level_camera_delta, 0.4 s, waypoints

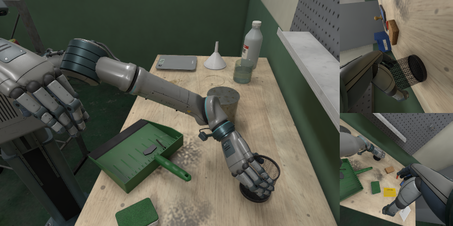R -201 218 276, 0 100 0, 96 0 -28, 93, tips 15 -10 122, 21 103 119, 4 105 123, -13 105 119, -28 101 98. L 217 496 339, 83 53 -19, 24 -3 97, 85, tips 14 3 122, 20 -98 121, 4 -96 123, -13 -93 120, -28 -91 104. Camera 1461, -3 63 78, 100 4 0

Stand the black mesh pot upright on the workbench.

R500500500 L496493500500500500508t501507499i501494498m500491500r501487500l499490495
